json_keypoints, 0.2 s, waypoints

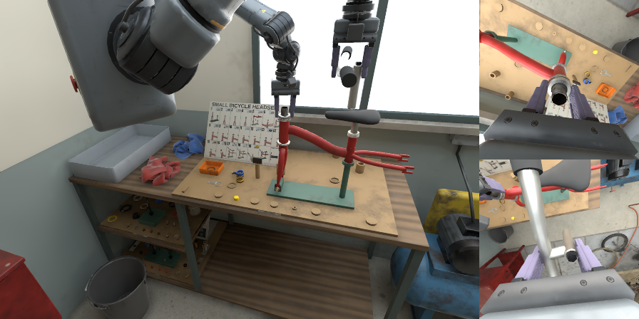R 514 -240 538, 0 0 -100, 64 -77 0, 61. L 509 3 359, 0 0 -100, -79 61 0, 44. Base. Camera -79 -694 698, 42 75 -50, 85 -52 -6
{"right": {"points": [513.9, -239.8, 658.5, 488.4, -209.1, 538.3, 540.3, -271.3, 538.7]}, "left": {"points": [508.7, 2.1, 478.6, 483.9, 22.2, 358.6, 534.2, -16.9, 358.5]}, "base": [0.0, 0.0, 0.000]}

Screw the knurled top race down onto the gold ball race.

{"right": {"points": [514.4, -240.0, 660.7, 492.0, -213.1, 540.5, 537.6, -267.6, 540.8]}, "left": {"points": [510.9, 2.2, 478.6, 482.4, 25.3, 358.5, 539.1, -21.7, 358.6]}, "base": [0.1, 0.2, 0.000]}
